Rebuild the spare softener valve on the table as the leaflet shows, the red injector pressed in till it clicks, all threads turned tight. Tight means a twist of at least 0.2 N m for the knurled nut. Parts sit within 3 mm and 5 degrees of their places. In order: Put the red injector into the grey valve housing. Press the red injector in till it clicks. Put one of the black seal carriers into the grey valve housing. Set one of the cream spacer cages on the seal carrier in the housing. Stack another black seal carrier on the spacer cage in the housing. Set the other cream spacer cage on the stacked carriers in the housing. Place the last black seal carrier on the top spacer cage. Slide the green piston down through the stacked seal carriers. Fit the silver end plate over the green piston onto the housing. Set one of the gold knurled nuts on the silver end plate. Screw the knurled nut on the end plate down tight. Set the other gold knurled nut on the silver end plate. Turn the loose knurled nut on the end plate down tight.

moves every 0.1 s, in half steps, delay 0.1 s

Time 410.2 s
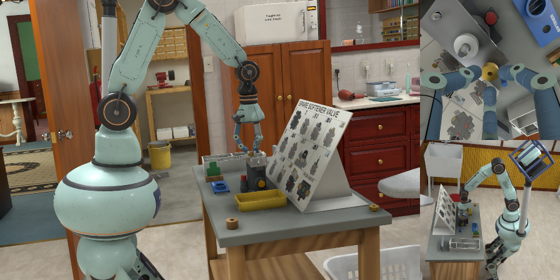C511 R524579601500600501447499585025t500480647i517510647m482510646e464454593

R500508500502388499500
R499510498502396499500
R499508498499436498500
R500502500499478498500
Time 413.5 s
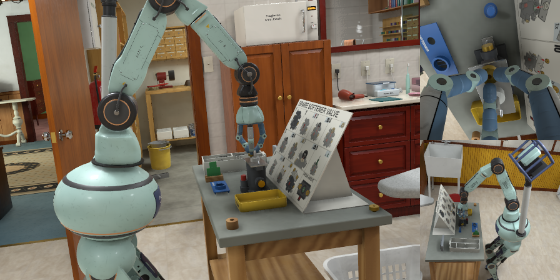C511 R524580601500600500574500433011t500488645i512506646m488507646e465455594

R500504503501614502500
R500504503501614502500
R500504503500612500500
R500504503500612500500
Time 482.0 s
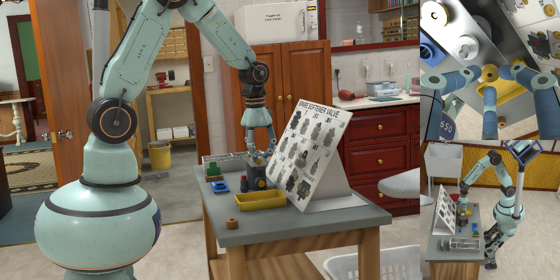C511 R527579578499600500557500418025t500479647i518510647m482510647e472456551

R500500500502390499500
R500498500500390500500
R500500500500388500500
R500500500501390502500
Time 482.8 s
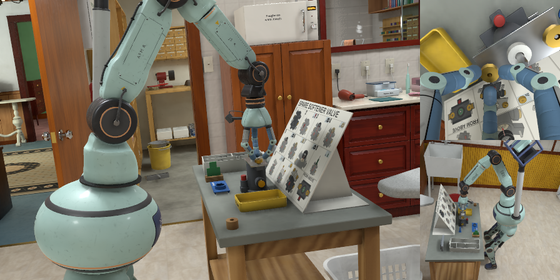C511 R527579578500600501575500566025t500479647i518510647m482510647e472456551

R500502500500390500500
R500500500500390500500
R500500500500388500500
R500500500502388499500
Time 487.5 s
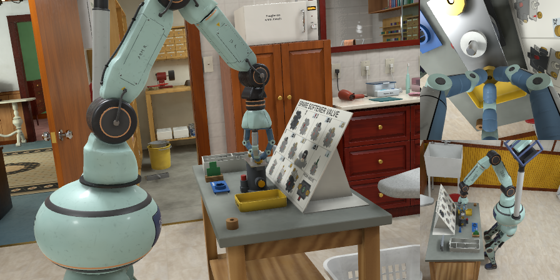C511 R527581578499600501562501422012t500488645i513506645m488507645e473457552

R500504500497614500500
R500504500500612500500
R500504500500612500500
R500504500498612501500
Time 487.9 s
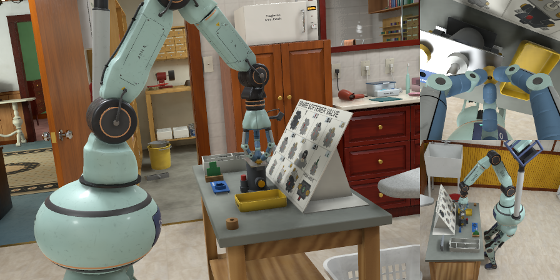C511 R527581578500600501483501401011t500488644i513506645m488507645e473457552

R500504500498604501500
R500504500498566501500
R500504500500526500500
hold
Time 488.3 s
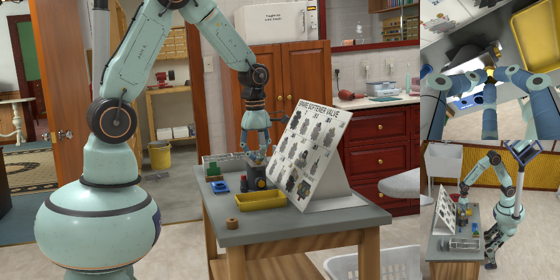C511 R527581578500600500424500435011t500488644i513506645m488507645e473457552

hold
R501496502t500511494i481491488m518490489
R501490502498492501500t500507496i486494492m513493492
R500490500500452500500t500498500i496500498m503499498
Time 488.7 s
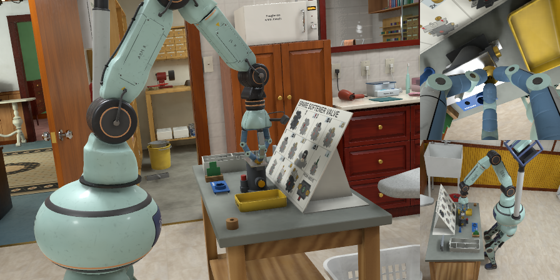C511 R527581578500600500423500436011t500488645i513506646m488507645e472456552

R500492500502412499500t500493502i504504501m495503501
R500494500502394499500t500491502i505504501m494504501
R500498500500390500500t500493502m493504502
R500500500500390500500m497502501
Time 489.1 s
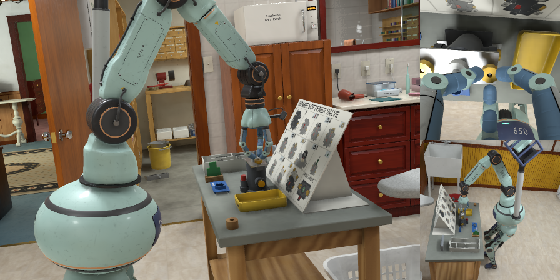C511 R527579578500600501477501403021t500481646i516509646m484509646e472456551

R500502500500390500500
R500502500500390500500
R500500500501390502500
R500500500501390502500
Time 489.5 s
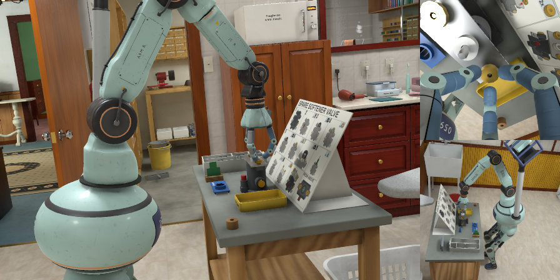C511 R527579578500600500558500418025t500479647i518510646m482510646e472456551

R500500500500390500500
R500500500502390499500
R500500500502390499500
R500500500500388500500
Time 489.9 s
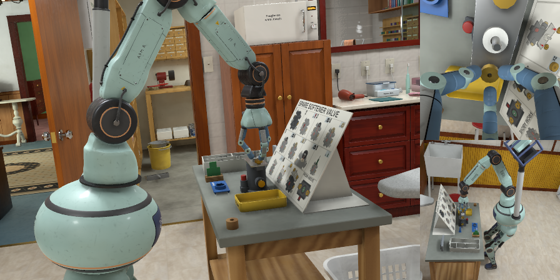C511 R527579578500600501599500487025t500479647i518510646m482510646e472456551

R500500500500388500500
R500500500500390500500
R500500500500392500500
R500500500500390500500
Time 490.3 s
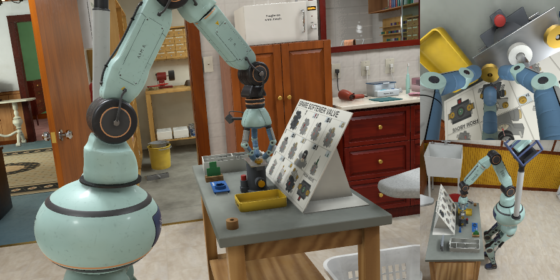C511 R527579578500600500575500566025t500479647i518510646m482510646e472456551

R500500500501392502500
R500500500501390502500
R500500500502388499500
R500500500502390499500
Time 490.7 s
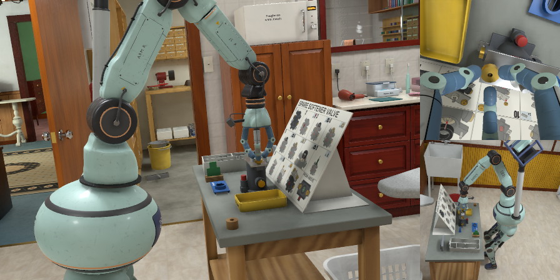C511 R527579578499600500502500600025t500479647i518510646m482510646e472456551

R500500500500392500500
R500500500500390500500
R500500500502388499500
R500500500502388499500
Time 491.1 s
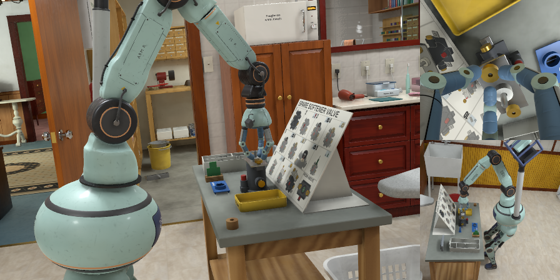C511 R527579578499600500427499569025t500479647i518510646m482510646e472456551

R500500500500390500500
R500500500500392500500
R500502500502398499500
R500508500502436499500
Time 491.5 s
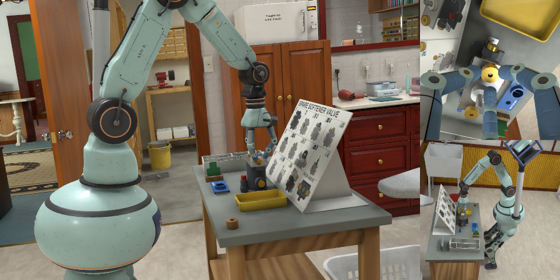C511 R527579578499600500400499493025t500479647i518510646m482510646e472456551

R500514500
R500510500
hold
hold
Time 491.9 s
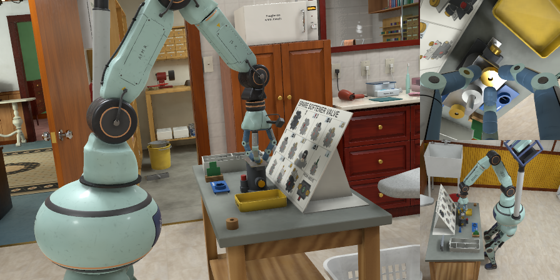C511 R527581578500600501403500474025t500479647i518510646m482510646e473457552

Rt500505500i496498500m504498500
hold
Rt500505500i496498500m504497500
Rt500503498i496498498m504497498
Rt500510495i488493493m512493493
Rt500516491i480489487m520488487
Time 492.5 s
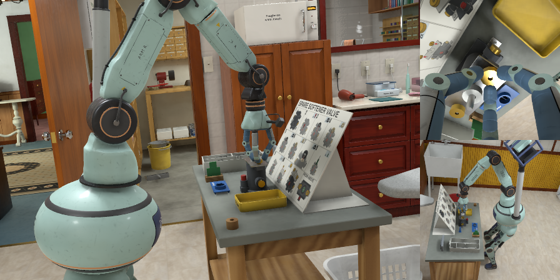C511 R527581578500600501403500474020t500482647i516509647m484509647e473457552

R500502500500508500500t500515492i481489488m519489488
R500502500498546501500t500508496i489493494m511494494
R500504500498586501500t500506497i488494493m512494493
R500504500500608500500t500507497i487493493m513494493
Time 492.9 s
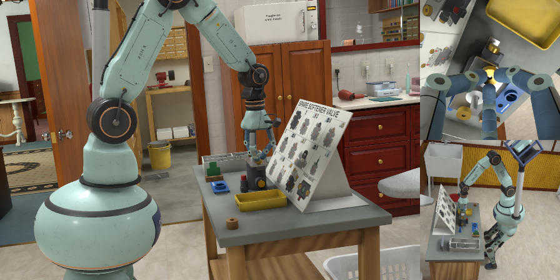C511 R527581578500600500400500498012t500488644i512507645m487507645e473457552

R500504500500610500500t500508496i486492492m514493492
R500504500498612501500m515492491
R500504500498612501500t500509495i485491490m517492490
R502504499498612501500t500510495i484491490m518491490
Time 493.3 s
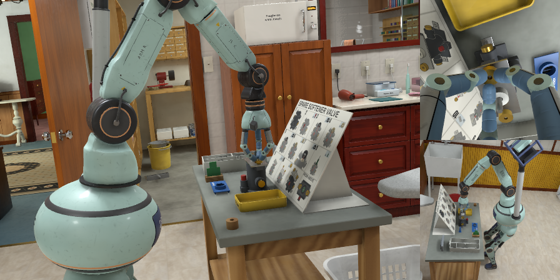C511 R527581578500600500431500572012t500487644i512507645m487506645e473457552

R502504499500612500500t500511494i483490489m518491489
R500504500500612500500
R500504500498610501500
R500504500498610501500
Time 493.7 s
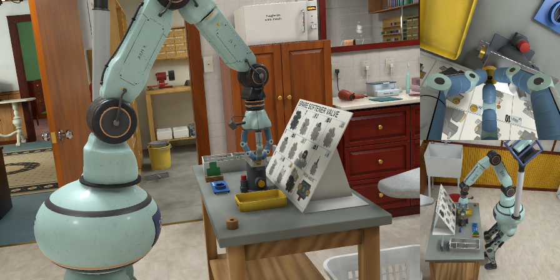C511 R527581578500600500507500600012t500487644i512507645m487506645e473457552

R500504500500612500500
R500504500500612500500
R500504500500614500500
R500504500500612500500
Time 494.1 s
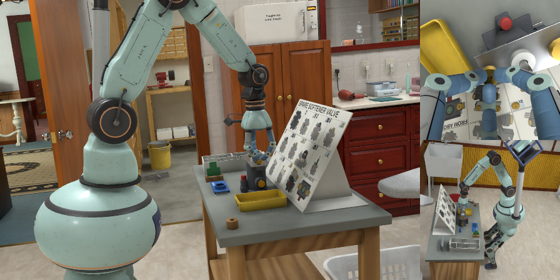C511 R527581578500600500579500562012t500487644i513507645m487506645e473457552

R500504500500612500500
R500504500500612500500
R500504500500612500500
R500504500500614500500
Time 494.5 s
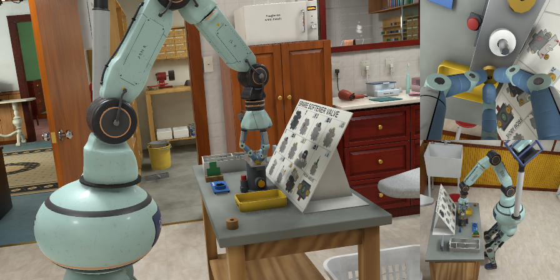C511 R527581578500600500599500483012t500487644i512507645m487506645e473457552

R500504500500614503500
R500504500498612501500
R500504500500612500500
R500504500500612500500
